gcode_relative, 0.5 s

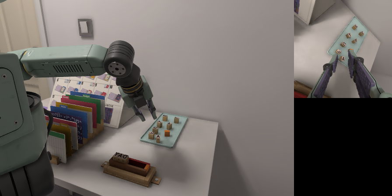R 651 -32 123, 57 -4 -82, 53 -75 40, 27. Base. Camera 116 -279 387, 86 40 -33, 42 -91 0

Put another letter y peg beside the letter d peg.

G91 G1 X75.0 Y1.0 Z-11.3 A15.0 B15.8 C-30.0 S26.7
